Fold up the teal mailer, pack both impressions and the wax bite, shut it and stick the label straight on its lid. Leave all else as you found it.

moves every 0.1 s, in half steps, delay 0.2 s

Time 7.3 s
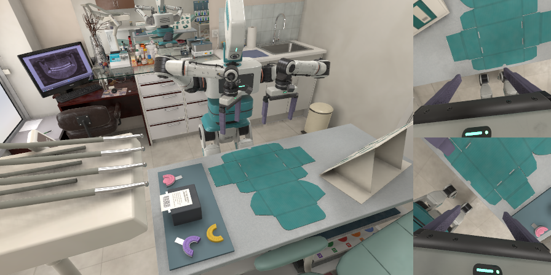C535 R519649480500600499439500420128e445576496 L576645480500600500402500481128e637596521

B500500426
B500500423
B500500421
B500500419
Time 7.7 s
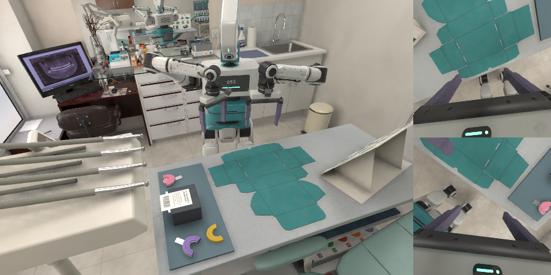C535 R498649484500600499424500435128e430576515 L555645472500600500400500502128e622596499

R498500501502500499500 B500500418
L498500501 B500500418
B500500418
B500500420
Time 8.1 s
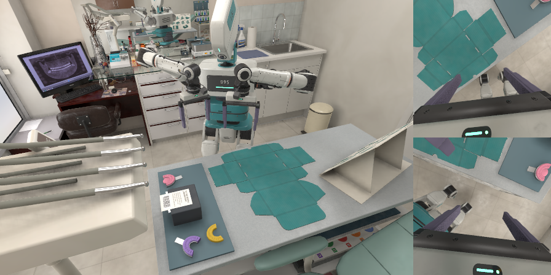C535 R475649494500600500411500455128e417576541 L528645469500600500403500526128e599596479

B500500422
B500500425
R502500499 B500500429
B500500434
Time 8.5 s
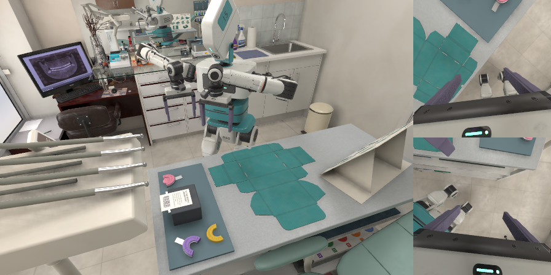C535 R456649509501600500402501479128e411576569 L501645472500600500413500549128e573596464

L502500499 B500500439
B500500444
B500500450
B500500457
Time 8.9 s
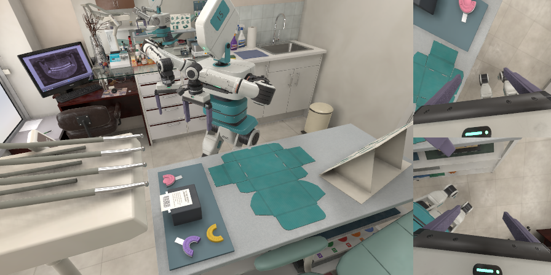C535 R445649523500600500400500497128e411576593 L482645479500600500423500564128e548596458

B500500465
B500500472
L501500498 B500500480
R501500498 B500500488
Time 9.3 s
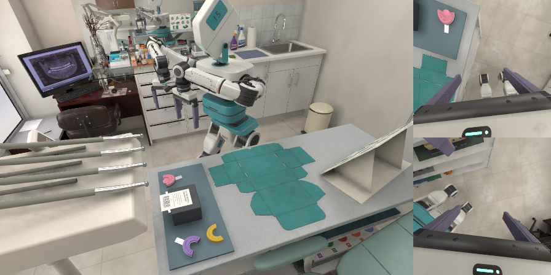C535 R438649536500600500401500511128e414576609 L468645487500600500433500574128e532596456

B501500495
L502500499 B509500499
B524500501
B539500500
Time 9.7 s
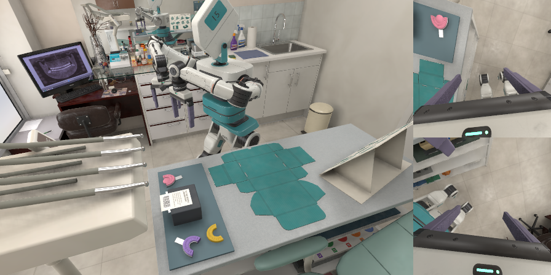C535 R436649541500600500401500517128e416576613 L463645490500600500437500578128e527596456

B550500500
B556500499
B556500499
B552500500
